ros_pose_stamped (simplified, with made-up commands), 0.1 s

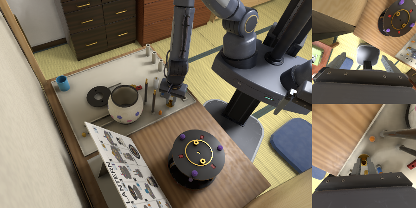R 382 -302 38, 0 0 -100, 26 -97 0, 18. L 430 117 339, 0 0 -100, 0 -100 0, 110. Base. Camera 954 -69 861, -51 -28 -81, -55 83 7
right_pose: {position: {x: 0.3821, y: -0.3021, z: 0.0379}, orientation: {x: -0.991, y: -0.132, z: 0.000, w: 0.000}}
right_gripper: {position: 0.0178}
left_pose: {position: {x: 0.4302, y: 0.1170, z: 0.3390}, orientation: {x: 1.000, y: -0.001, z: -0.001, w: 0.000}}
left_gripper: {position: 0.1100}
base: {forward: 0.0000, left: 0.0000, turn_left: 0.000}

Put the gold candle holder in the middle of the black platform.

right_pose: {position: {x: 0.3816, y: -0.3020, z: 0.0441}, orientation: {x: -0.991, y: -0.132, z: 0.000, w: 0.000}}
right_gripper: {position: 0.0003}
left_pose: {position: {x: 0.4303, y: 0.1169, z: 0.3390}, orientation: {x: 1.000, y: 0.000, z: 0.000, w: 0.000}}
